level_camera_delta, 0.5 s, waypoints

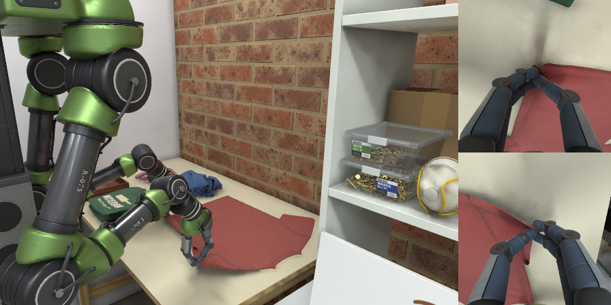R -89 542 830, 0 100 1, -86 1 -51, 0, tips 0 -4 145, 12 6 147, -12 3 147. L -237 548 1153, 1 100 0, 71 0 71, 0, tips 0 5 145, 12 -3 147, -12 -4 147. Base. Camera 587, 0 27 96, 100 0 0

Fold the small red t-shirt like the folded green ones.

R468512473t500531478i500474485m500474484 L469507475500500500500t500468478i500528484m500526485 B500500500
